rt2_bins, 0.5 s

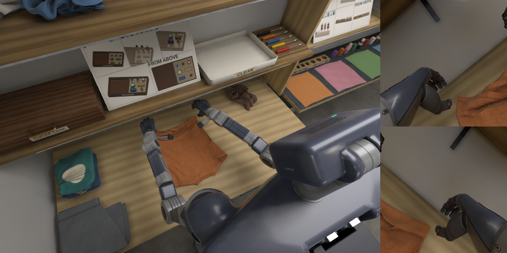R 696 -60 81, 46 7 -89, 87 14 46, 37, tips 15 21 124, 21 72 125, 4 73 125, -12 73 122, -28 74 109. L 696 223 83, 46 -8 -89, -87 16 -47, 36, tips 15 -21 124, 21 -72 125, 4 -73 125, -12 -73 121, -27 -75 109. Base. Camera 21 286 1063, 50 -22 -84, -43 -90 -1

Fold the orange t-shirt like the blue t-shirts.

0 111 104 128 128 128 128 157 128 128 128 128 128 128 128 128 128 128 128 128 128 128 128 112 104 128 128 128 128 158 128 128 128 128 128 128 128 128 128 128 128 128 128 128 128 145 152 128
